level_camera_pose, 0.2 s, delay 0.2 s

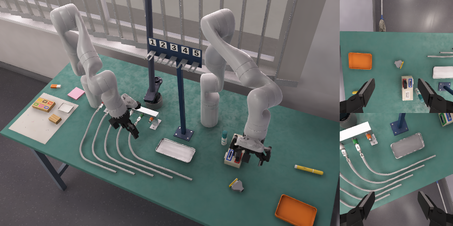R -256 1100 836, 16 99 2, 66 -9 -75, 85. L 219 1043 637, -7 99 -9, -90 -2 43, 85. Camera 2147, -6 76 64, 100 7 0
R436775459516599502566491425085 L555761409493599491410498543085

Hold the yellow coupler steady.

L556764411495600495407498538085
